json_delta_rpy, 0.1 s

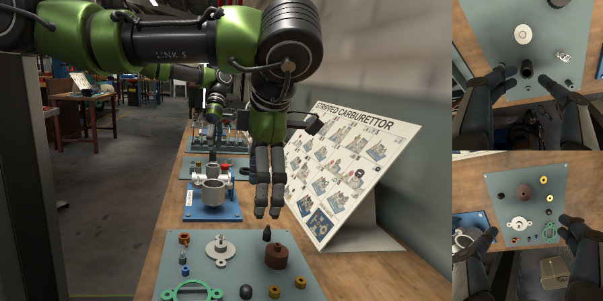R 480 -247 147, 0 0 -100, 0 -100 0, 99, tips 0 -59 145, 12 57 147, -12 57 147. L 417 281 74, 0 0 -100, -28 -96 0, 34, tips 0 26 145, 12 -25 147, -12 -25 146. Base. Camera 388 -641 331, 8 96 -28, 100 -7 6

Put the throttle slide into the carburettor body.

{"left": {"position": {"x": -0.1, "y": -0.6, "z": -5.5}, "grip": 0.26}}
